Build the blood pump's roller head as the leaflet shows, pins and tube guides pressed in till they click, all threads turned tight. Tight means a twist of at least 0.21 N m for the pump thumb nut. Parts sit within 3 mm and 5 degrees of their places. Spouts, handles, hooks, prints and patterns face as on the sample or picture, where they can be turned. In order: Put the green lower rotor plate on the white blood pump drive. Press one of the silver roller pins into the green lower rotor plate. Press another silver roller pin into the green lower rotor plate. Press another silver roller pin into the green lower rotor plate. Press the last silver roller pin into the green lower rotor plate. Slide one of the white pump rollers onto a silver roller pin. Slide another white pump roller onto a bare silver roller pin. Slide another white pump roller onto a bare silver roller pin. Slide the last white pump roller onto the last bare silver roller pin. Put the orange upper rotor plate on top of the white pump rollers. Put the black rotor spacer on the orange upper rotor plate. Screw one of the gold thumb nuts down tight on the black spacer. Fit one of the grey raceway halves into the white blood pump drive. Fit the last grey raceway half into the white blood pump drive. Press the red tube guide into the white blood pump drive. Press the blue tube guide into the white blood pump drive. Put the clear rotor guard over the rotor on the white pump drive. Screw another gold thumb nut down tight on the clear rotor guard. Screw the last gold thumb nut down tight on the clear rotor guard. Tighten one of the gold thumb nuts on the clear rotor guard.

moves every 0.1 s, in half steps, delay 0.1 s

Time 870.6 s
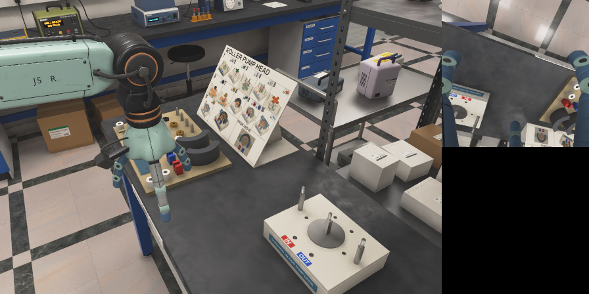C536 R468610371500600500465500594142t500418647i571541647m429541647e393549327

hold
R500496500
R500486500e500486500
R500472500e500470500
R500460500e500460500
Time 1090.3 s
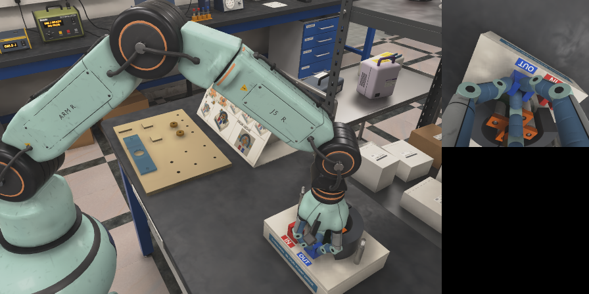C536 R549648366501600501449499586009t500488645i510507645m490507645e476541375

R500516500
R500518500
R499518501
R499524501
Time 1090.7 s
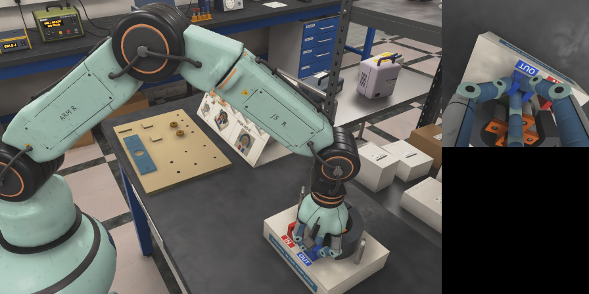C536 R550650366501600502449499586009t500487645i510507645m490506645e476542375

R499528501i474475474m529478472
R500528500t500530479i467480469m533480468
hold
hold
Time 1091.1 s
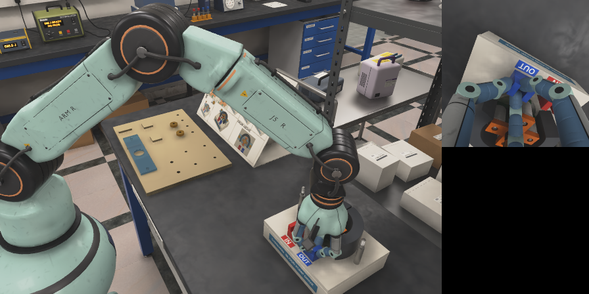C536 R550650365502600503450498586008t500488645i509508644m490507645e477542375

hold
R499520501
R499514501
R499506501
R499500501
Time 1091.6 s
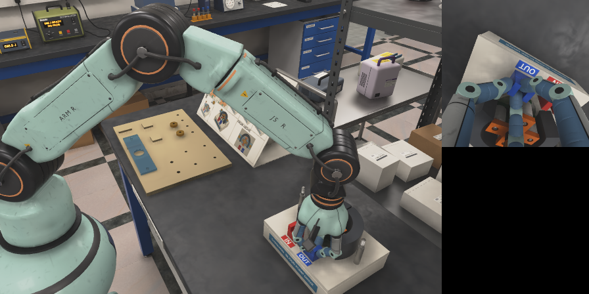C536 R550650365502600503449498586008t500488645i509508644m490507645e476542375

R499498501
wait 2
Rt500516492i482488488m519488487
R499500501t500501500i499500500m501500500
Rt500498500i502501500m498501500
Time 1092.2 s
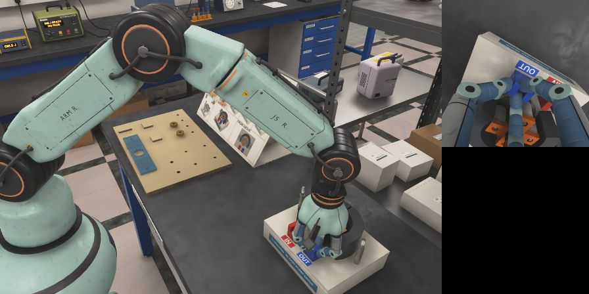C536 R550650365501600502449499586009t500488645i509508645m489507645e476541375

Rt500496500i503502500m497502500
Rt500497499m497502499
hold
Ri503502500m497502500
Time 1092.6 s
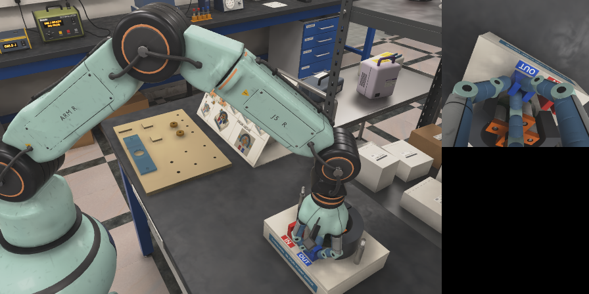C536 R550650365501600502449499586014t500484645i511509645m488508645e476541375

Rm496502500
hold
R499500504i504502500
R496486507m495502501
R492464512m495503501
R478452523497500500500i503502501m496504500
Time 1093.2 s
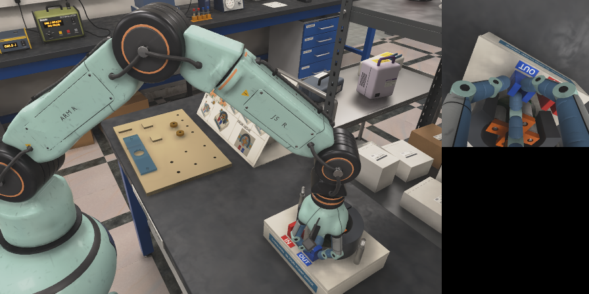C536 R549649366501600502449499586018t500484645i515509644m484508645e475540376

R458462543497504500500i500502500m500502500
R447476552500514500500t500486501i511506501m489506500
R447488552500526500500t500473502i522511502m479511501
R449494549500534503500t500474501i522511502m479511501
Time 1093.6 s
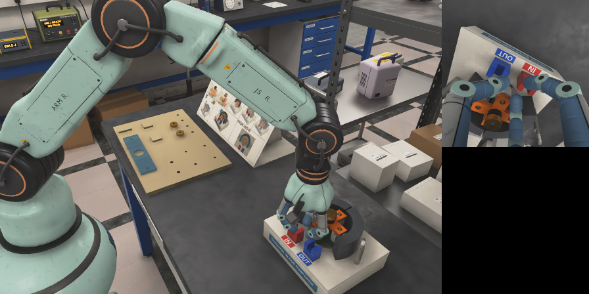C536 R540641375502600501456500590033t500476646i520514645m479513645e466530381

R452498549500536503500
R449500549501538501500t500493500i508503500
R451500547500538500500
R449502549500538500500
